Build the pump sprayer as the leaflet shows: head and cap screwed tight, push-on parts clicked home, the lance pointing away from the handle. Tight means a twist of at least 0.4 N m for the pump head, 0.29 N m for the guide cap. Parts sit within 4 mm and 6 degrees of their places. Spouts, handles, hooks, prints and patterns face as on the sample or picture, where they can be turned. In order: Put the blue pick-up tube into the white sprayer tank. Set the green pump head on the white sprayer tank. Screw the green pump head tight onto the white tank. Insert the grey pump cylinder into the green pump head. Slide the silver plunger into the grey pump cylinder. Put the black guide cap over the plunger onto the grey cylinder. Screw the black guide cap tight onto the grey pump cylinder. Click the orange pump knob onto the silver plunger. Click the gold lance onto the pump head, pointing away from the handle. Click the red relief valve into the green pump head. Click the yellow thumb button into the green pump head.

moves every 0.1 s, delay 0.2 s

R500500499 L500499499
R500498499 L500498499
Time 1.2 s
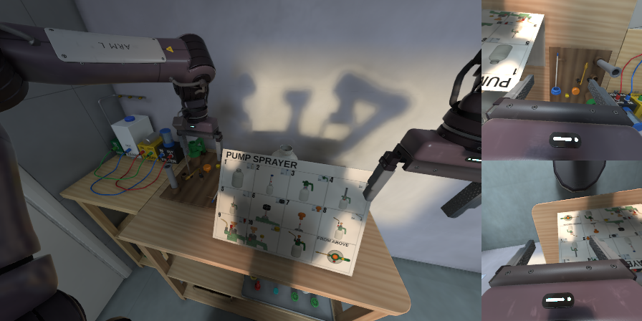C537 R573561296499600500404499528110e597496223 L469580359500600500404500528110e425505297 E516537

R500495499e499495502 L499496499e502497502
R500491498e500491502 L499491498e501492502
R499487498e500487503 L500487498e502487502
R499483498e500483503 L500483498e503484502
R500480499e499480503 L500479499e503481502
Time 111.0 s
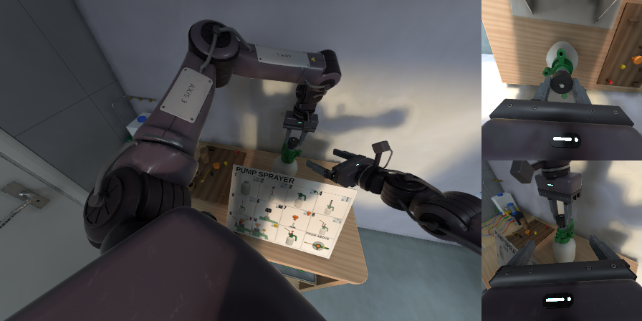C548 R568602343459538583590500544110e611546215 L553614373501600503403500524042e485528342 E548548

L499509498
L499508499e506503499
L499504499
hold
hold
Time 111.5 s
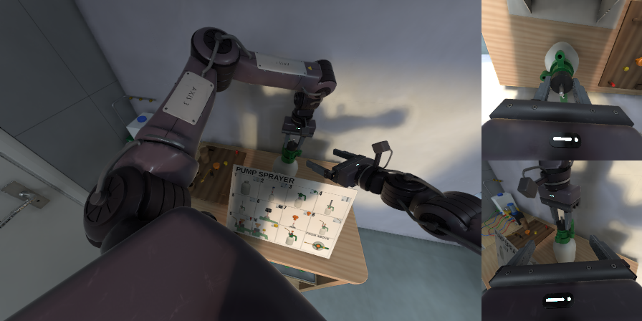C548 R568602343459538583590500544110e611546215 L553619373501600503403500524042e485530343 E548548

hold
L499505499500524500500e502507502
L500507499501548500500e501504501
L499507499500557500500e501502500
L499507498500558500500e501502500
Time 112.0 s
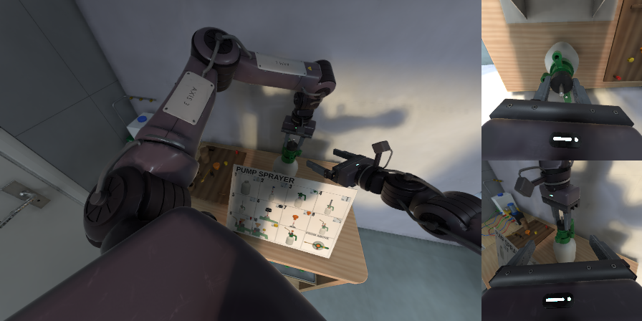C548 R568602343459538583590500544110e611547216 L554619374502600503411500546042e486530344 E548548

L499507498500558500500e502504501
L499507498500557500500e503505501
L499507498500557500500e504506501
L499507498500558500500e505507501
L499508498500558500500e507505500
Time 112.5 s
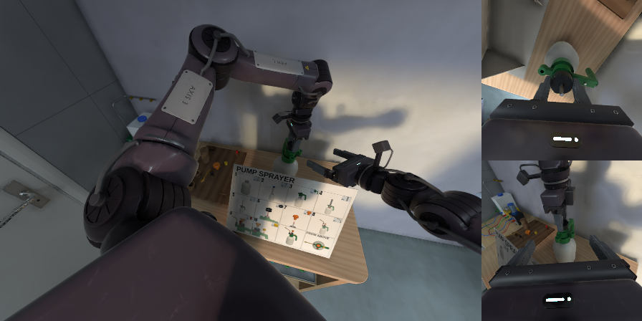C548 R568601343459538583590500544110e611547216 L554619374504600500498500600042e485529344 E548548

L499508498500558500500e508504499
L499507498500558500500e508504499
L499508498500558500500e508505499
L499508498500558500500e510504498
L498508498500558500500e509502497
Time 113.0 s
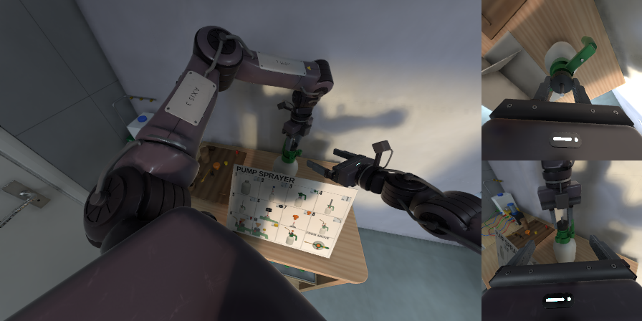C548 R568602343459538583590500544110e611547216 L554619374502600496588500548042e487530343 E548548

L498508498500558500500e508503498
L498508498500558500500e508502498
L498508498500558500500e507502498
L498508498500558500500e506505499
L498508499500558500500e505505500
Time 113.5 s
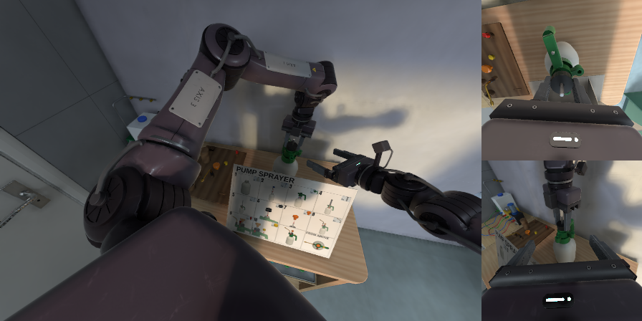C548 R568602343459538583590500544110e611547216 L553620373498600497584500446042e490529342 E548548

L498508499500558500500e504503500
L498508499500559500500e503505501
L498508499500558500500e501505501
L498508499500558500500e501503501
L499508499500558500500e500504502
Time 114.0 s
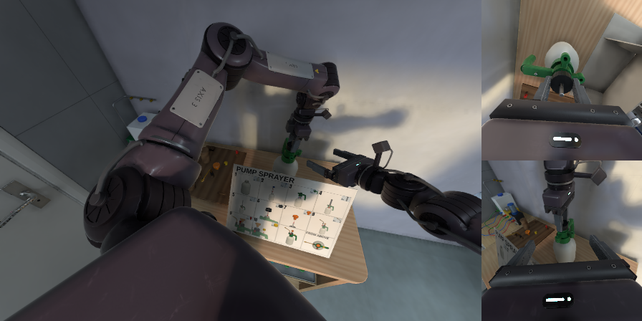C548 R568602343459538583590500544110e611547216 L553620374496600500491500400042e491528341 E548548

L499508499500558500500e500502501
L499508499500554500500e499502501
L499507499500534500500e500505502
L498507499500513500500
hold
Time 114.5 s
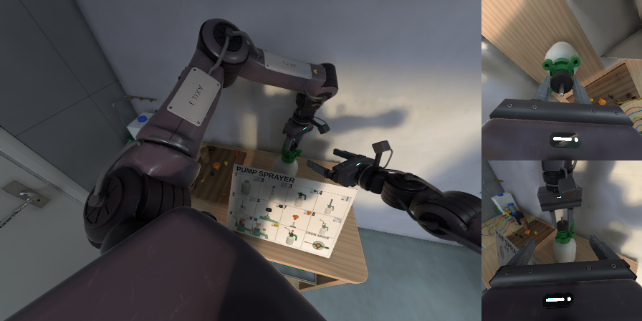C548 R568601343459538583590500544110e611547216 L554620374498600503411500454042e490527341 E548548

hold
L499502499500500500512
L499498499
hold
L498497498500496500500
L498497497500476500500
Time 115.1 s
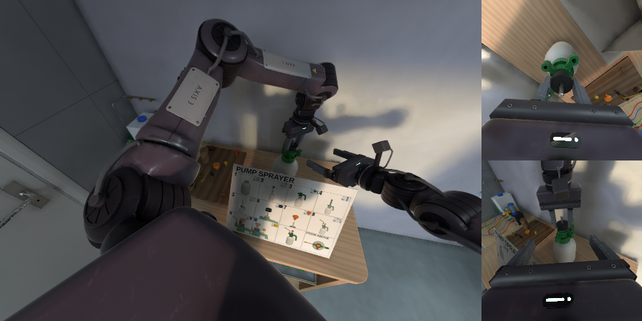C548 R568602343459538583590500544110e611546215 L553620373498600503409500459042e488527341 E548548

L499498497500455500500
L499500498500446500500
L499500499500444500500
L499500498500444500500e507509501
L499499498500444500500e507504499
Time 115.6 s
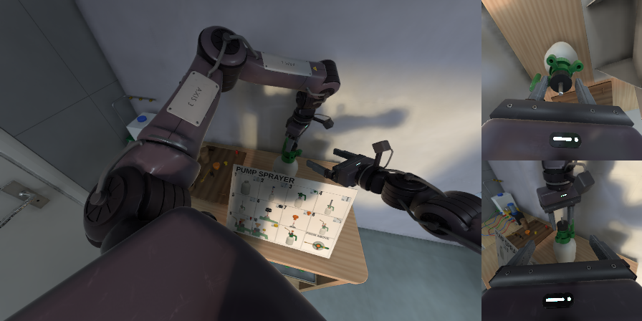C548 R568601343459538583590500544110e611546215 L553619373497600501445500416054e489530342 E548548

L500499497500444500500e507502498
L500499497500443500500
L500499497500444500500e504504500
L499500498500444501500
L499499498500443501500e502500499
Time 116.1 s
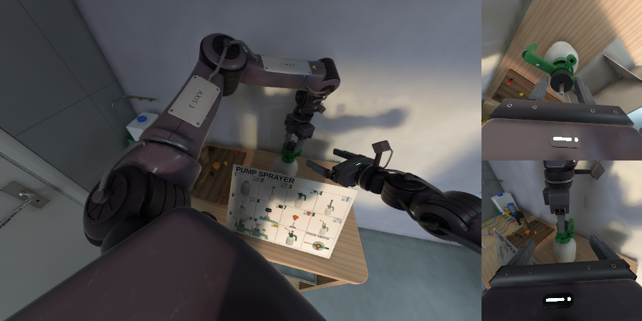C548 R567601343459538583590500544110e611546215 L553619373497600498547499412054e489533343 E548548

L499500498500443500500
L500498498501444500500e499502501
L499500498500444500500e500502501
L500499499500444500500e500501500
L500499498500443500500
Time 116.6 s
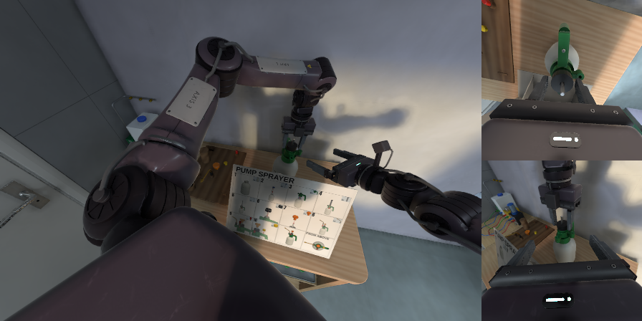C548 R567602343459538583590500544110e611546215 L553619373500600496600500499054e486534344 E548548

L500499498500443500500e500503501
L499500499500443500500
L500499499500444500500e502499499
L499499498500444500500
L500498498500444500500e505500499
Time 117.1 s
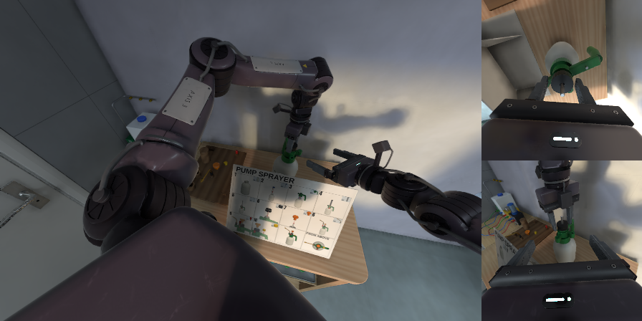C548 R567601343459538583590500544110e611546215 L553619373504600498549499587054e483535345 E548548

L499500498499443500500
L500499499500443500500e507500498
L499500499500443500500
L499499498500444500500e509498497
L498500498500448500493
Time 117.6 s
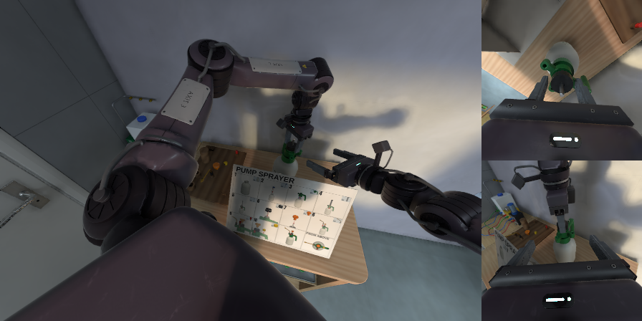C548 R568602343459538583590500544110e611546215 L553619373503600502447500585054e483534345 E548548

L499499498500468500500
L499500499500488500500
hold
hold
L499499498500500500493
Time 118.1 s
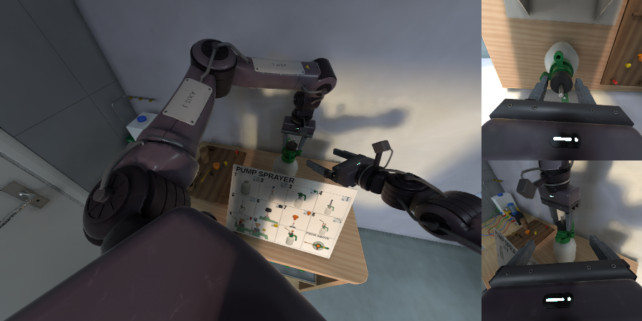C548 R567601343459538583590500544110e611546215 L553619373501600504404500529054e484535345 E548548

hold
L499499498500500500493
hold
hold
L499500498500504500500
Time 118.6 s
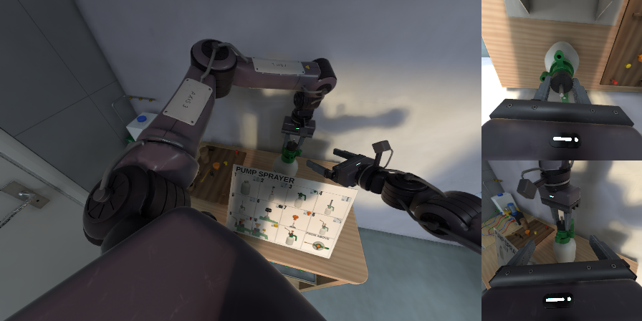C548 R567601343459538583590500544110e611546215 L553619373501600504404500528041e484535345 E548548

L500503498500524500500
L500507498500546500500e505494497
L500507498500556500500
L500507498500557500500
L500507498500557500500
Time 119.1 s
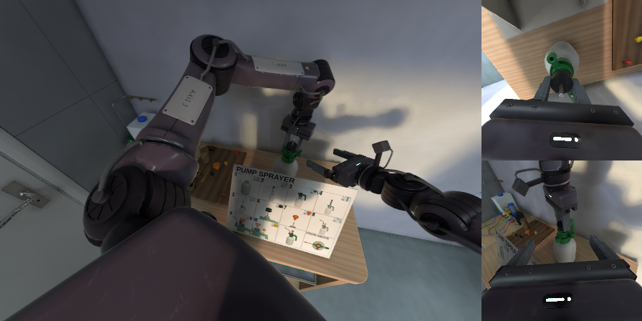C548 R568601343459538583590500544110e611547216 L554620374503600503427500568041e484533345 E548548

L499507498500558500500
L499507498500559500500e505504500
L499507498500558500500e506505500
L499507498500557500500e507505500
L499507498500558500500e509503498
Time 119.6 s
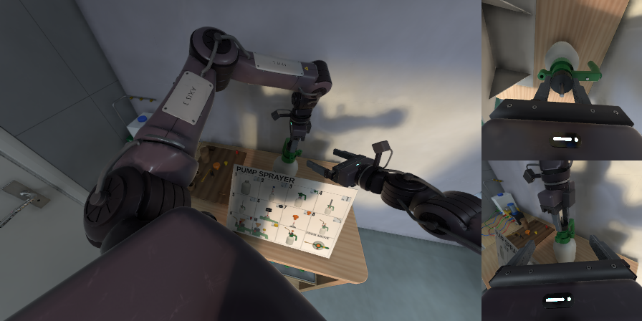C548 R568602343459538583590500544110e611547216 L554620374504600499526500597041e485530344 E548548

L499507498500558500500e509504498
L499507498501558500500e509505499
L498507498500558500500e509503498
L498507498500558500500e509503498
L498507498500557500500e509503498
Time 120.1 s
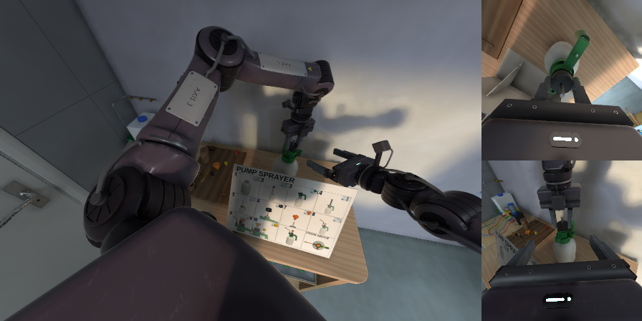C548 R568601343459538583590500544110e611547216 L554620373501600496597500523041e487530343 E548548

L498507498500558500500e509503498
L498507499500558500500e508503498
L499507499500558500500e507503498
L499507499500558500500e505504499
L498507499500558500500e503504500
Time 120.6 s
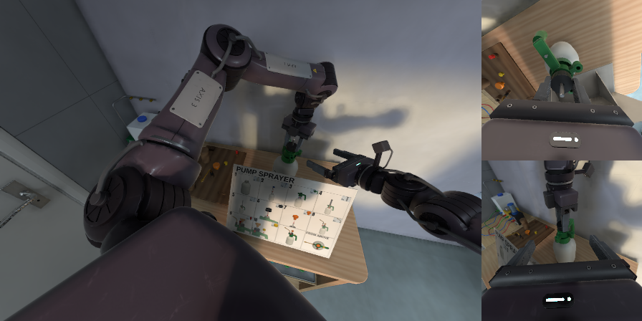C548 R568602343459538583590500544110e611547216 L553620373497600497566500425041e491529342 E548548

L498507499500557500500e502503500
L499507499500558500500e501504501
L499507499500558500500e500505502
L499507499500558500500e499504502
L499507499500558500500e499504502
